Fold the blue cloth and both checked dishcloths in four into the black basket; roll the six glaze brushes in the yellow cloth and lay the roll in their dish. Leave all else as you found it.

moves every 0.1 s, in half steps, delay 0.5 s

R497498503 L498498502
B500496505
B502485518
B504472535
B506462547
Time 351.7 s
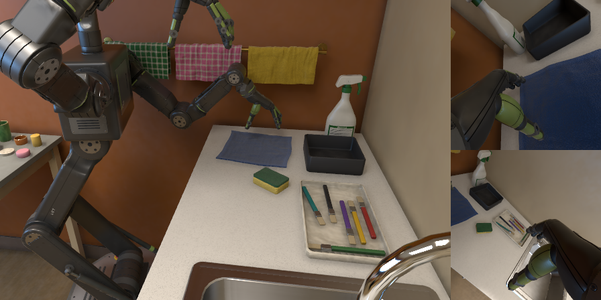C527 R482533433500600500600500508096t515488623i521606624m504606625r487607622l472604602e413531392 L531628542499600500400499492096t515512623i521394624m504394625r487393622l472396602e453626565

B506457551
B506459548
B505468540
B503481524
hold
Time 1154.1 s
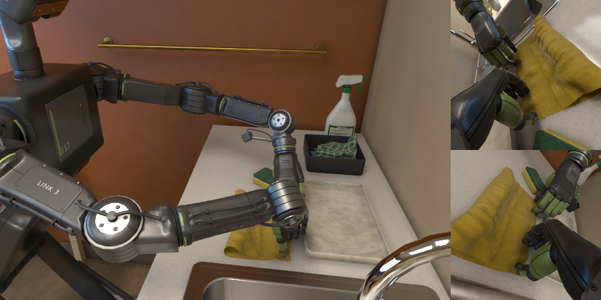C527 R532641402511599498522499598042t514518624i521575625m504575625r487575622l472578609e453595358 L537643442510599499504501600041t515481624i521426625m504424625r488424621l473422609e473588505

R498506498
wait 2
Rt501503499r500496500l500495500 Li500499500r500504500l500504500
R498506500t501510498i500496499m500498499r500494500l500494500 L498508502t501492499i500504500m500502500r500506500l500506500
R498506502t501518496i500492499m500496499 L498508500t501484497i500508498m500504499
R498506504t502523494i500489498m501494499 L498508500t502478495i500512498m501506499r500503500l500503500
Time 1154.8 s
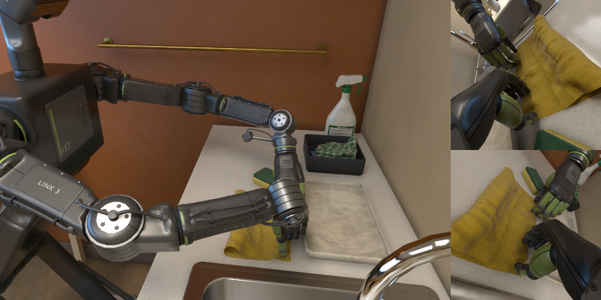C527 R532641401511599498522500598041t515518625i521575625m504575625r487575622l472578609e453594358 L537643442510599498505501600041t515481624i521426625m504424625r488424621l473422609e473588505

Ri500490498m501495499r500498500l500498500 L496508500t501482495i500512498m500506499r500503500l500503500
R496504500t501511497i500490498m500495499r500497500l500496500 Lt501489497i500509499m500506499r500504500l500504500
R496506500i500491498m500495499r500496500l500496500 L496508502i500508498m500505499r500505500l500505500
Rt500503500i500491499m500496500r500496500l500496500 Lt500500501i500507499m500504500r500505500l500505500
R498506498t500502500i500491499m500497500r500497500l500497500 L498508502t499503502i500505500r500504500l500504500
Rt500502500m500497500r500497500l500497500 L498508502r500503500l500503500
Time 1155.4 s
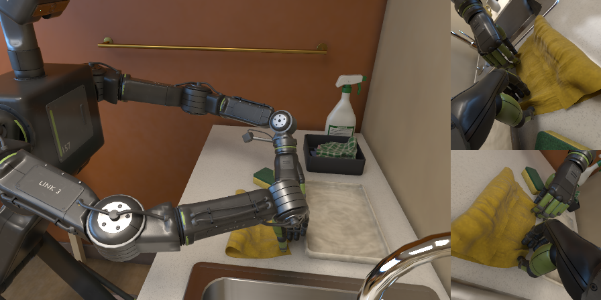C527 R532641402511599499522499598020t516535621i521570624m504571624r487570622l472572609e453595359 L537643441510599498505501600021t516467622i521432624m504428624r488430621l473428609e473588504

R498508498t500502500i500491498m500497500r500497500l500497500 L498510502i500504499m500502500r500503500l500503500
Rm500497500r500497500l500497500 L498510502t500502502i500503500r500503500l500503500
R496508496t500502500i500492498m500497500r500497500l501497500 L498510502t500500501i500503500
R496508496r500497500 L498510502t501492498i500506499m500503500
R498508498t500504499i499492498m500497500l500498500 L498510502t501489496i499508498m500504500r500502500l500502500
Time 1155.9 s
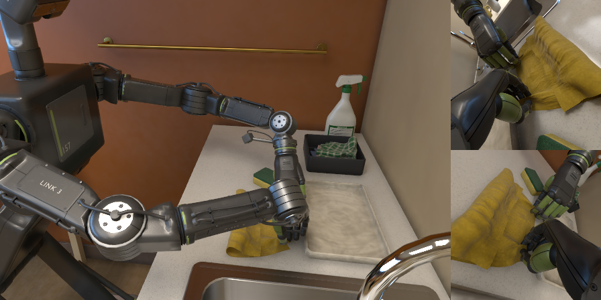C527 R533641404511599499522498598003t517546618i521564624m504564623r487564622l472567609e453595359 L537643440510599498505501600006t517458620i521439624m504436624r488437621l473435609e473588503

Rt500506498i499491498m500497499r500498500l500498500 L498510502t501490496i499508498m500504499l500502500
R498508498i499491498m500497499l500498500 L498508502t501490496i500508498m500503499r500503500l500503500
Rt500507497i500491497m500497499r500498500l500498500 L498510502t501489495i500509497m500503499
R498508498t500508497i500491497m500497499 L498510500l500502500
R498508500i500491497m500497499l500499500 Lt501488495r500501500
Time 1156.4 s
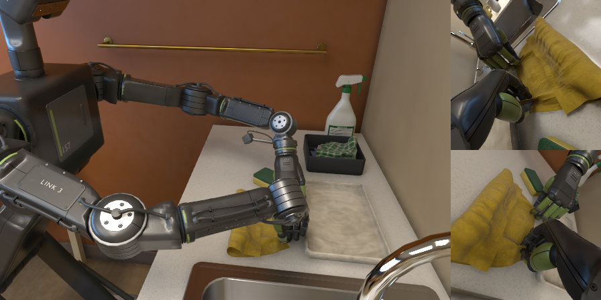C527 R533641404511599499522498598000t517547619i521561624m504560624r487560622l473562609e453595360 L537643439510599498505501600003t516458621i521442624m504438624r488441621l473439609e473588502

R498508500r500499500l500499500 L496510500m500502500
R498508500t500509496i500491497m500497499l500499500 L496510498i499509497
R498508502r500499500l500499500 L496508498r500501500l500501500
Ri499491497 L498508498t501487495i500510497m500502499
R498508504 L498510498i500510497
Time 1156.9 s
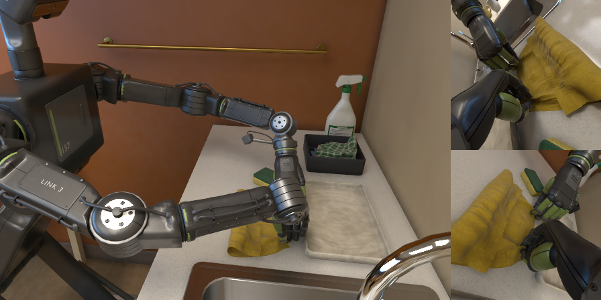C527 R533641405511599499522498598000t517547620i521559624m504558624r487557622l472559609e454595361 L537643439510599499505501600000t517457621i521443624m504442623r488444621l473442609e473588502

Ri499491497m500498500 Lr500501500
Rt501510496r500499500l500499500 L496510500i499510497m501502500l500501500
R498506500 Lt501486494
Ri500490497 Lm500503499r500501500
Rm500498499 Lt501485494i500510496l500501500
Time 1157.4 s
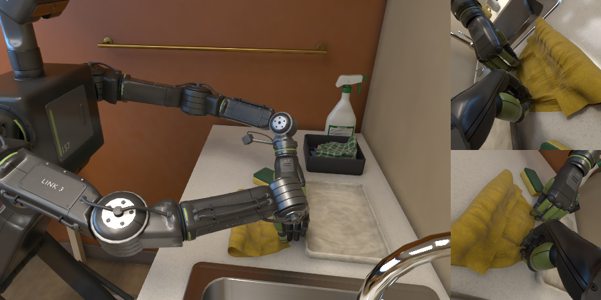C527 R533641405511599499522499598000t517546620i521558624m504556623r487556622l472558609e454594361 L537643438511599499505501600000t516457621i521443624m504443623r488445621l473443609e473588501

hold
Rt501511495m500498499r500499500l500499500
R496502500498500496500 L494504502502500496500i499511496
R494494500494500490500 L492494504502500490500
R492484500494500486500 L490484506502498486500r500501500
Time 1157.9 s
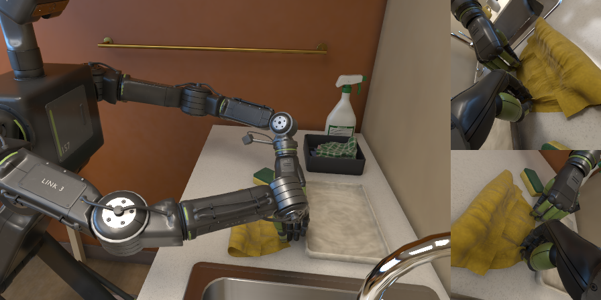C527 R533641406511599499522499598000t517546620i521558624m504556624r487555622l472557609e454594361 L537643438511599499505501600000t517458622i521444625m504444624r488446621l473444609e473588501

R492478500494500484500i499489496 L488478504500498484500t501485494
R488478500494500484500t501511495 L484478502500500482500m500502500l500501500
R486482502496500482500 L484482502500500482500
R484484502496500482500m500499500 L484484502498500482500t501485494i499513496r500501500
R484486502496500482500t500505499i500492498m500501501 L484486502498500482500m500502499
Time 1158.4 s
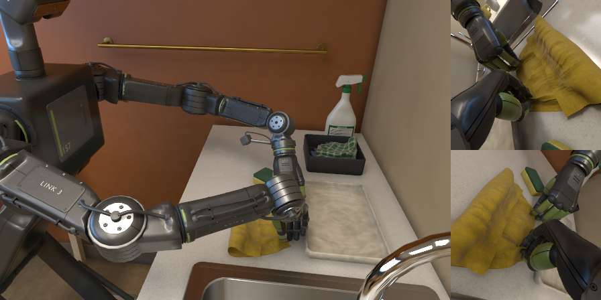C527 R533640406515599497522500598000t517547620i521558625m504554623r487554622l472556609e453595359 L537642438515599500505499600000t517457622i522443625m504445623r488447621l473445609e473588504

R482486502496500482500t499499501i500495499m500502502 L484488504498500482500i498514495l500501500
R482488502496500482500t499500500r500499500l500499500 L482486504500500482500t501484493m501503499r500501500
R482488502496500482500t500501500i500494498m500500501 L480488502500500482500l500501500
R482488504496500482500r500499500 L482488502498502480500i500515494e492492526
R480488504496500482500 L480490502498502480500
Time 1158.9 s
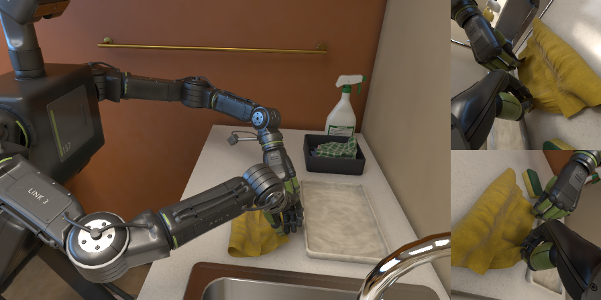C527 R531636406531595492522501598000t516547620i521558625m504554623r487554622l472556609e448597350 L534637438532595500504499600000t517456622i522443626m504446623r488448621l473446609e471587516

R480490502496500482500t501503499r500499500l500499500 L480490504500500482500
R480492502496500482500 L478492504500500482500
R478492504496500482500 L478492502498500482500l499501500
R478492504496500482500 L478494502498500482500
R476494504496500482500 L476494504500500482500
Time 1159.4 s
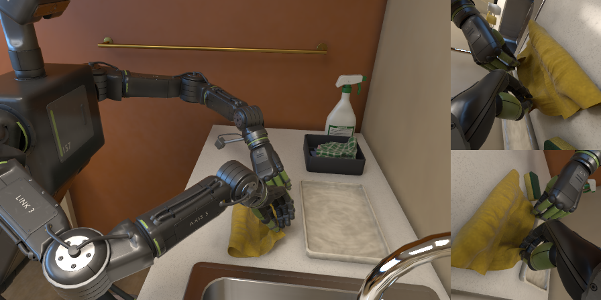C527 R527632406547587489522501598000t515544622i522557625m504555625r487553622l472555609e443598342 L530634439549587498504499600000t517456622i522443626m505447624r488449621l473447609e468585525

R476494502496500482500 L476494504500500482500
R476494504496500482500e482506486 L474494502498500482500
R482494502496500486500 L480496502498500486500
R490498502 L490496502500500492500
hold
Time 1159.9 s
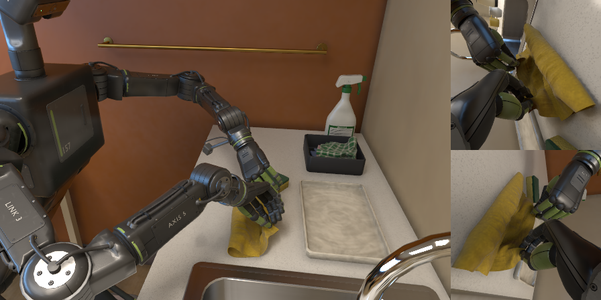C527 R522630407562577486522500598000t516545622i522557625m504555625r487552622l472554609e437601337 L525632440563578498504499600000t517456622i523443626m505447624r488449621l472448609e465586531

hold
R498498500
hold
R496496500500500498500 L496498500
R490496500498500494500 L490496500500500496500
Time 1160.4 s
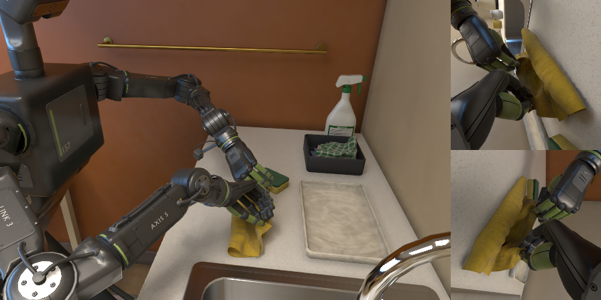C527 R518629407570569484522500598000t516545622i522557625m504555625r487552622l472554609e433603333 L521631440572569497504499600000t517456622i523443626m505447624r488449621l472448609e462589535

R482494502498500490500 L482494502498500490500
R478494504498500490500 L480494504498500488500
R478494504498500490500 L480494504498500488500
R480496502496500488500 L480494502498500488500
R480498502496500488500 L480496502500500488500
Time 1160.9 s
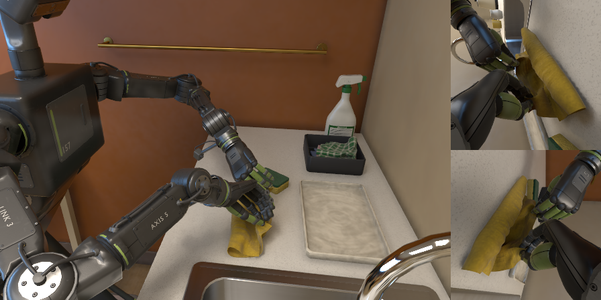C527 R518629407571569484522500598000t516545622i522557625m504555625r487552622l472554609e433603333 L521631440572569497504499600000t517456622i523443626m505447624r488449621l472448609e462589535

R480498502498500488500 L480498502500500490500
R478498502498500490500 L478500502498500490500
R478500504498500490500 L478500504498500490500
R478502504498500490500 L478500504500500490500
R480502502498500490500 L480502504500500490500r500501500
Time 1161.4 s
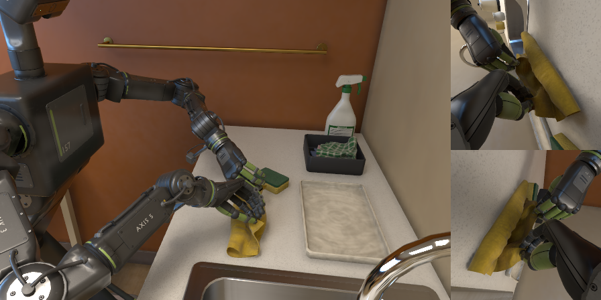C527 R513628408577561482522501598000t516545622i522557625m504555625r487552622l472554609e429606332 L516630441579561496505500600000t517456622i523443626m505447624r488449621l472448609e459594538

R480502502498500492500 L480504502500500490500
R480504504498500492500 L480502502500500492500
R480504504498500492500 L480502502500500492500
R480502502498500494500 L480504502500500492500
R480502502498500494500 L480504504498498494500
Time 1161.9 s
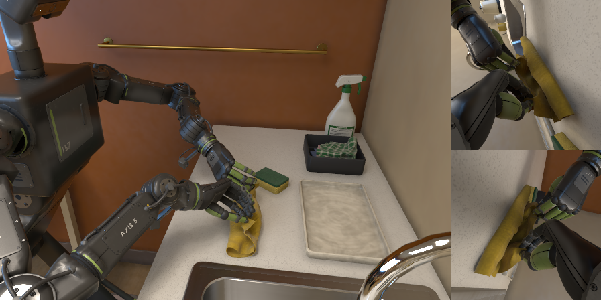C527 R508628409583553482522500598000t516545622i522557625m504555625r487552622l472554609e424610330 L511630441585553496505500600000t517456622i523443626m505447624r488449621l472448609e455599540

R480504502498500494500 L480504504498500494500
R480506504498500494500 L482504502500500494500
L488502500
R496500500 L494500500
hold
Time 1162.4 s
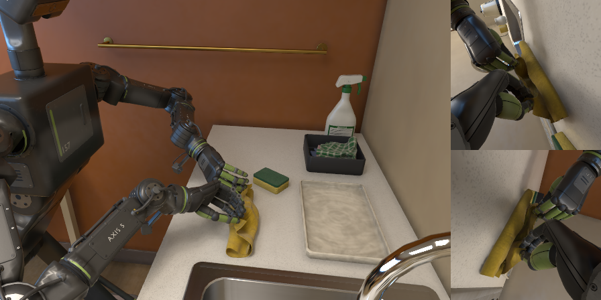C527 R503629409587546481521500598000t516545622i522557625m504555625r487552622l472554609e419614330 L506631442588547496504500600000t517456622i523443626m505447624r488450621l472448609e452604542

hold
hold
hold
R492498502 L494498502e502494502
R488500502 L490500502
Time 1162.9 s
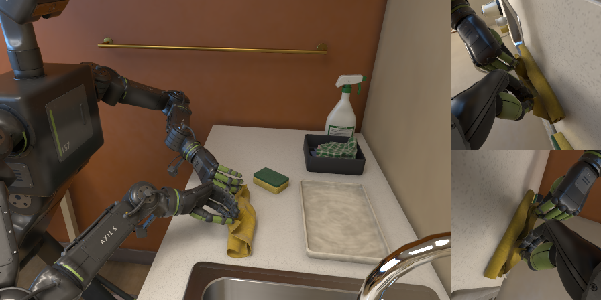C527 R500630410588543481521500598000t516545622i522557625m504555625r487552622l472554609e417616330 L503632442590544496504500600000t517456622i523443626m505447624r488450621l472448609e450606542

R486500502 L490500502500500498500
R486500502500502498500 L488500502
R486500502 L488500502500500498500
R486500504 L488500502
R486500502 L490500502500500498500
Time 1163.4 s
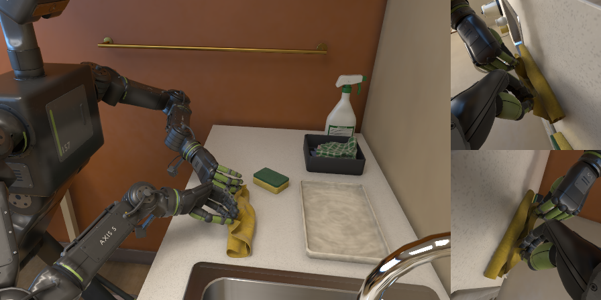C527 R499631410588543481521500598000t516545622i522557625m504555625r487552622l472554609e416616330 L503632443590544496504500600000t517456622i523443626m505447624r488450621l472448609e450606543

R486500502 L490500502
R486500502 L488502500
R486502502 L488502500
R488502502 L488502502
R488502502 L488502502
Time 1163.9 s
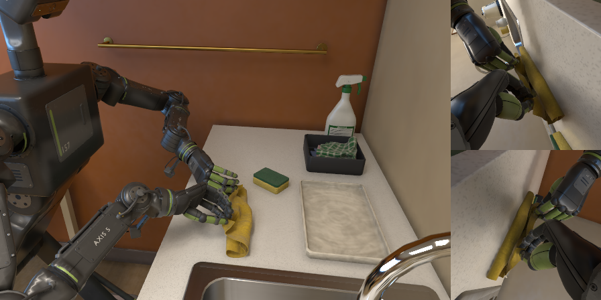C527 R496631410588543480522500598000t516545622i522557625m504555625r487552622l472554609e414618330 L500632443590543496504500600000t517456622i523443626m505447624r488450621l472448609e448607543

R486502502 L488502502
R488502502 L490502502
R492500502
L496500500
hold
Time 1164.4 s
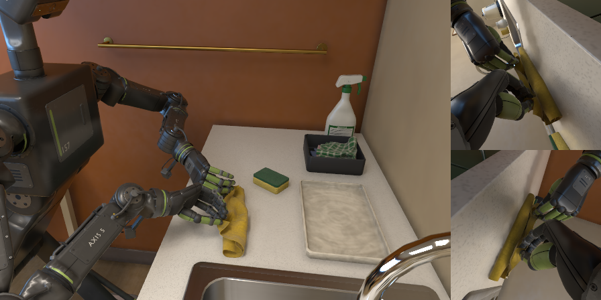C527 R493632411588543480522500597000t516545622i522557625m504555625r487552622l472554609e413619330 L498633443591542496504500600000t517456622i523443626m505447624r488450621l472448609e447608544

hold
R498498500
R498498500500500498500
hold
hold
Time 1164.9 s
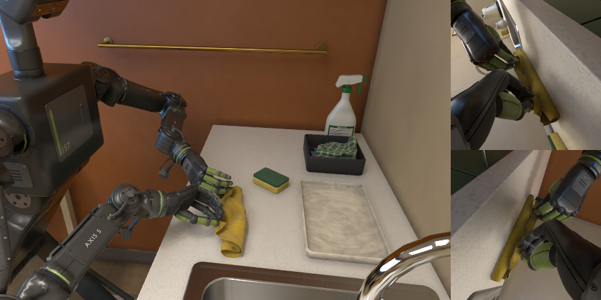C527 R491633411588543480522500597000t516545622i522557625m504555625r487552622l472554609e411620330 L496634444590542496504500600000t517456622i523443626m505447624r488450621l472448609e446609544

R494502500 L496500500
R490504502 L492502500
R488504502t500499500i499498499m500502500r500503500l500503500 L490504500500502500500t500491496i498509496m500499500r499496501l500496500
R488504502t500490502i499503500m500507501r500508500l500507500 L490502500t498505500i498500498m499493501r499491500l500491500
R490504502500498500500t500485502i500507500m500509500r500508499l500511500 L488502502t498514502i499493499m499489501r500487500l500489500
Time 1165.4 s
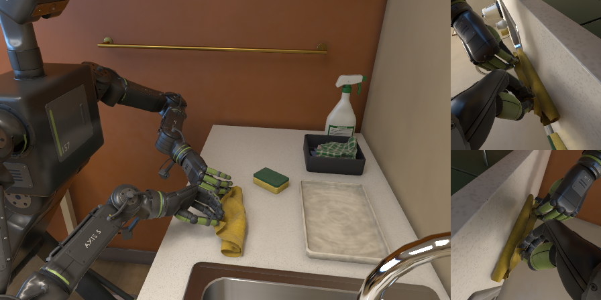C527 R491633411588542480522500597000t516545622i522557625m504555625r487552622l472554609e411620330 L496634444590542496504500600000t517456622i523443626m505447624r488450621l472448609e446609544

R490502500t500488502i500506501m500506501r500509500l500507500 L488502502i499495500m500493502r500491500l500493500
R490500500t500486501i500511501m500511501r500513500l500510500 L488500502t499518502i500486501m500488501r501490500l500490500
R490498500m500509500l500510500 L488498502i500490500r500490500l500490500
R488498500i500506500r500507500l501508500 L486498504500500502500t500507500i500493500l500491500
R488496500500500502500 L486498506l500495500
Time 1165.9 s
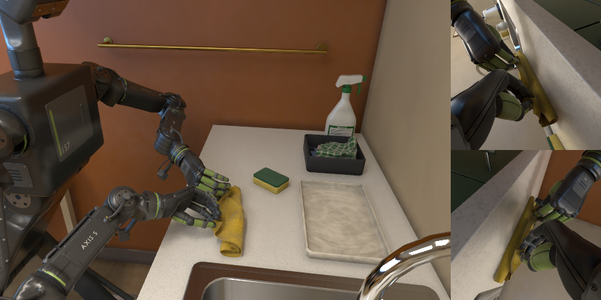C527 R489634411588542480522500598004t515539623i521559625m504559625r487557622l472559609e409621330 L494635443590542495505500600001t516458622i521443625m504442624r487444621l472442609e446610545

R488496498502500504500 L488498506500500504500
R490496496502500504500t500496500i500504500m500504500r500504500l500504500 L490496506t500504500i500497500m500496500r500496500l500495500
R490496496500500504500 L490494506502500504500l500496500
R490494498500500504500 L490494504502500506500i500497500
R490494500502500506500 L490494504500500506500
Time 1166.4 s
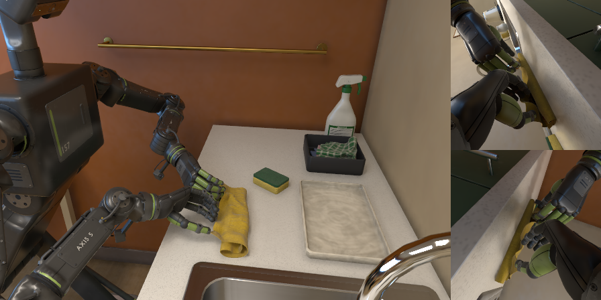C527 R486635411589542481521500598033t515523625i521571626m504571625r487571622l472573609e408621329 L491636444590543495505500600034t515477624i521429625m504429625r488429621l472427609e444610545

R490492498502500506500 L490492506500500506500
R492490498502500506500 L490490506500500506500
R492490498502500506500 L490490504500500506500
R492488498500500506500 L492488504500500506500
R492488498500500506500 L492488504500500504500
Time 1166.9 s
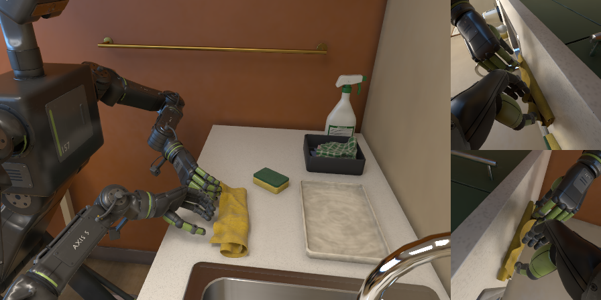C527 R484634411587546481521500598041t515519625i521575626m504575625r487575622l473577609e407619328 L489635446588547496505500600041t515481624i521425625m504425626r487425622l472423609e444609547

R494492500 L494492502
R496496500
L498498500500500502500
hold
hold
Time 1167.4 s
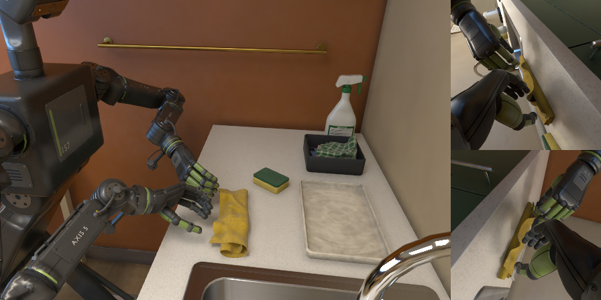C527 R482632410584552482521500598041t515519625i521575626m504575625r487576622l473577609e409617326 L487633447585552495505500600042t515481624i521425625m504424626r487425622l472423609e444606548

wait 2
R502486504506510506500t500489500i500511500m500510500r500511500l500511500 L498488506500496504500
R506476506510518512500t500484500i500516500m500515500r500515500l500514499 L500480512500494508500
R508472508512522514500r500513500 L500476516500494510500
R510472508512522514500 L498478518500492510500
R510472508512522514500 L498478516500492510500
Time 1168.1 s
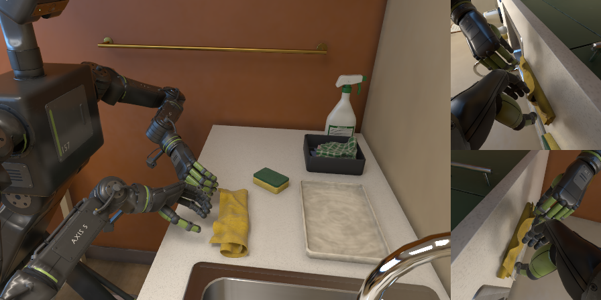C527 R481631410583553482521500598041t515519625i521575626m504575625r487576622l473577609e409616326 L486632447584553495505500600042t515481624i521425625m504424626r487425622l472423609e445605548

R508476508512522514500 L500478516500494510500
R508476508512520514500e544500532 L500480516500494510500
R510478508512520514500e542498532 L500480518500492510500e504474508
R510482508512522514500e536500536 L500480518500492510500
R510484508512522514500e534500538 L502482518500494510500
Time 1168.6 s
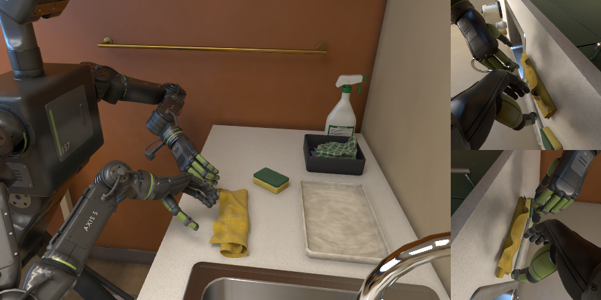C527 R483626411574562475536495593071t515504625i521591626m504590625r487591622l473591608e417619332 L486628450581559500500500600042t515481624i521425625m504424626r487424622l472423609e446601550

R510488506512522514500 L502484518500494510500
R510490508512520512500t500493500i500506500m500507500r500507500l500505498 L502486520500492508500
R510492508512520510500t500485498i500515498m500516500r500516500l500512495 L502486520500492508500
R510496506514522510500 L502486520498492510500
R510498506516522510500t500492499l500507496 L502486520498490510500
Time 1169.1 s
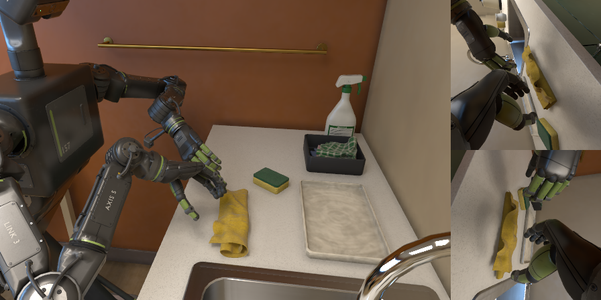C527 R486621413559575469555491583072t515503625i521591626m504590625r487591622l473591608e428619342 L487623455574567505493500600042t515481624i521425625m504424626r487424622l472423609e446595552

R510498506516520508500l500503498 L504488520498490510500
R510496506516520506500 L504488522496490510500
R510498508516522508500 L504488522496490510500
R512498508516522508500l499503498 L504488522498492510500
R512498508516522508500 L506486524498492510500
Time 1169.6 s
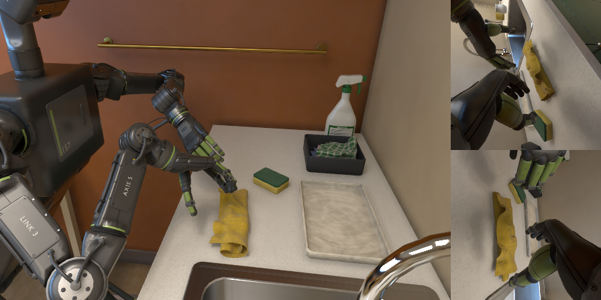C527 R488620416542585469572490569096t515490623i521604624m504604625r487605622l472601604e435620351 L487620461567573509486500599042t515481624i521425625m504424626r487424622l472423609e445590555

R510500506516520508500 L506488524498490508500
R510500506516520508500 L506490524498490508500
R512502506516522508500 L506488524496490510500
R512502508516522508500e510494514 L506488524496490510500
R512502508514520506500e514484502 L506490524498490510500
